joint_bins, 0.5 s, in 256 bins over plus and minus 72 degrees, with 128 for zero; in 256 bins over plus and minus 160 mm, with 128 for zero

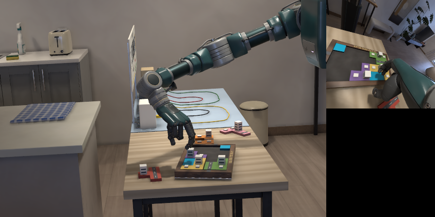R joints 69 7 -82 46 107 -89 -104, 542 48 83, -2 -3 -100, -77 64 0, 49, tips 15 15 124, 23 79 125, 6 79 126, -10 41 64, -22 39 59. Torso joints 813. Base. Camera 599 1691 604, 0 -97 -24, -100 2 -5

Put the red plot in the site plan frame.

125 135 132 138 125 156 171 130 128 128 128 128 128 128 128 128 128 128 127 129 128 128 128 128 128 128 128
